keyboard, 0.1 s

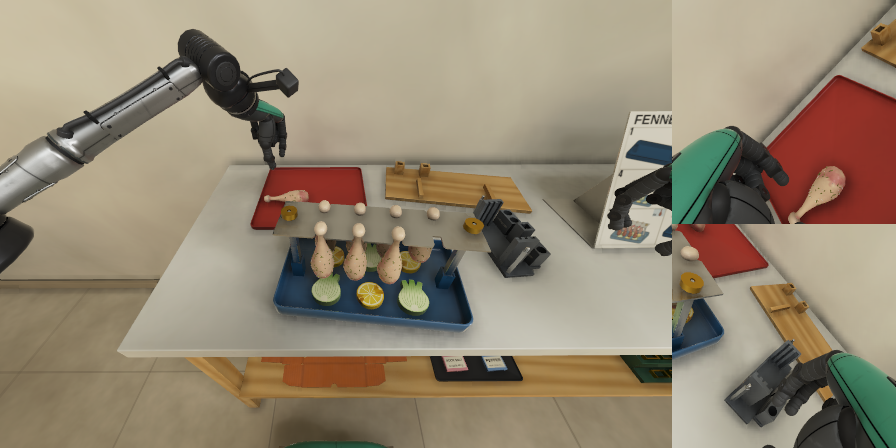R 417 233 226, 0 100 -1, -33 1 94, 35, tips 15 22 124, 23 72 125, 6 71 125, -10 40 66, -21 39 60. L -130 261 485, 1 100 0, -23 0 -97, 22, tips 15 -21 125, 15 -73 125, 7 -44 74, -10 -40 66, -21 -39 60. Base. Head 0 34. Camera 444, 0 69 72, 100 0 0

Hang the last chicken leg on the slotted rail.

L> a11 f16 w10 q2
